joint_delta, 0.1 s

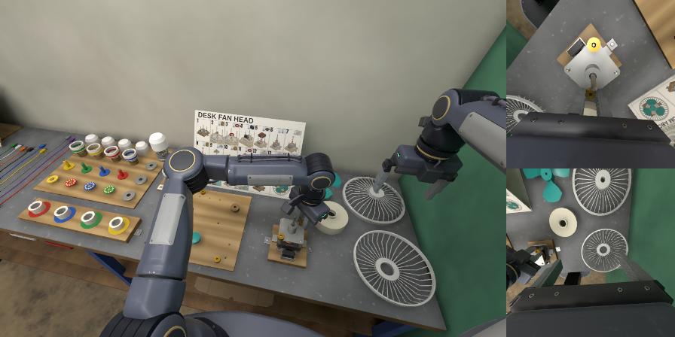R joints -18 17 -20 83 -14 80 1, 465 -281 283, 0 0 -100, -1 -100 0, 110. L joints 2 75 70 88 -77 92 -147, 439 -64 111, 0 0 -100, 74 68 0, 19. Torso joints 516. Base. Camera 53 15 712, 69 14 -71, 19 -98 0

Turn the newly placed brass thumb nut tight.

L500501500500500500495515 B500500500
